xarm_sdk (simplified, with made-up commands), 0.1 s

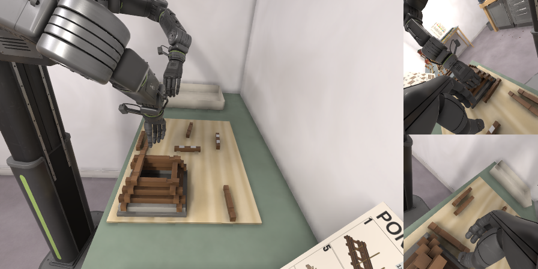R 339 -20 135, 4 -22 -97, -19 96 -23, 24, tips 12 21 105, 17 58 105, 3 58 105, -11 58 103, -23 60 91. L 354 165 248, 0 0 -100, 3 100 0, 28, tips 13 -18 105, 18 -59 106, 4 -60 105, -10 -60 102, -23 -62 92. Base. Camera 557 -619 556, -7 85 -52, 99 13 8
right.set_servo_cartesian([338.7, -19.6, 134.6, -167.0, -0.5, -168.8])
right.set_gripper_position(254)
right.move_thumb(12.4, 21.0, 104.7)
right.move_index(17.4, 57.7, 105.5)
right.move_middle(3.5, 57.7, 105.4)
right.move_ring(-10.5, 58.1, 102.6)
right.move_little(-23.1, 59.7, 91.5)
left.set_servo_cartesian([354.4, 165.3, 248.1, -179.9, -0.1, 178.5])
left.set_gripper_position(300)
left.move_thumb(12.6, -18.4, 104.8)
left.move_index(17.5, -59.3, 105.7)
left.move_middle(3.7, -59.7, 105.1)
left.move_ring(-10.2, -60.2, 102.5)
left.move_little(-22.9, -61.6, 91.5)
base.move(0.0, 0.0, 0.0)

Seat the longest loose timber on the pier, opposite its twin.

right.set_servo_cartesian([333.1, 2.5, 73.0, -166.2, -0.1, -165.6])
right.set_gripper_position(252)
right.move_index(17.4, 58.3, 105.0)
right.move_middle(3.4, 58.2, 104.9)
right.move_ring(-10.5, 58.0, 102.6)
right.move_little(-23.1, 59.6, 91.5)
left.set_servo_cartesian([355.3, 170.9, 241.7, -180.4, -0.2, 180.1])
left.set_gripper_position(296)
left.move_thumb(12.8, -18.5, 104.8)
left.move_middle(3.7, -59.5, 105.9)
left.move_ring(-10.1, -60.2, 102.5)
left.move_little(-23.3, -61.9, 91.5)
base.move(-0.1, 0.0, 0.0)
